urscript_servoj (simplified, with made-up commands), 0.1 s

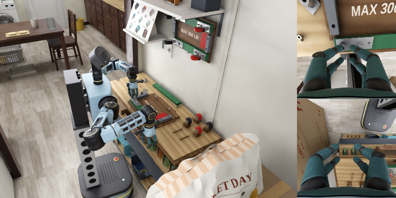R joints 82 126 -63 133 -73 100 90, 232 -451 161, 1 0 -100, -16 99 0, 33, tips 19 -25 131, 19 25 131, -19 25 131, -19 -25 131. L joints 80 51 -72 134 -88 102 -4, 333 139 101, 1 0 -100, 7 -100 0, 14, tips 19 15 131, 19 -15 131, -19 -15 131, -19 15 131. Torso joints 596. Base. Camera -127 -1345 1129, 31 77 -57, 93 -37 1
right: servoj([1.4246, 2.2071, -1.1081, 2.3225, -1.2676, 1.7509, 1.5777])
right: rq_move(179)
right: set_thumb([0.019, -0.025, 0.131])
right: set_index([0.019, 0.025, 0.131])
right: set_middle([-0.019, 0.025, 0.131])
right: set_ring([-0.019, -0.025, 0.131])
left: servoj([1.3876, 0.8928, -1.2488, 2.3430, -1.5353, 1.7733, -0.0700])
left: rq_move(223)
left: set_thumb([0.019, 0.015, 0.131])
left: set_index([0.019, -0.015, 0.131])
left: set_middle([-0.019, -0.015, 0.131])
left: set_ring([-0.019, 0.015, 0.131])
set_torso([0.596])
set_base([0.000, 0.000, 0.0000])

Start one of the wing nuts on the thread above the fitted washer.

right: servoj([1.4245, 2.2073, -1.1087, 2.3217, -1.2689, 1.7505, 1.5767])
left: servoj([1.3353, 1.2283, -1.1999, 2.3873, -1.5221, 1.7272, 0.0096])
set_base([0.000, 0.000, -0.0001])
